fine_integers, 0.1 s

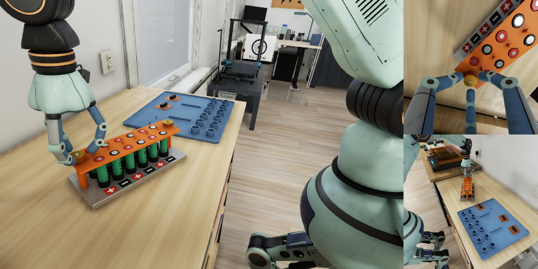R 499 252 104, 0 0 -100, -100 10 0, 35, tips 0 -25 146, 22 12 146, -22 13 146. Base. Camera 168 508 353, 28 -83 -49, -93 -35 6
49877,25173,10383,21063,-23283,22,3457,0,-2519,14633,2193,1242,14644,-2217,1253,14628,0,0,0

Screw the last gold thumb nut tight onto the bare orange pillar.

49878,25173,10231,20997,-23344,23,3250,0,-2324,14633,1996,1149,14642,-2025,1152,14626,-2,3,0
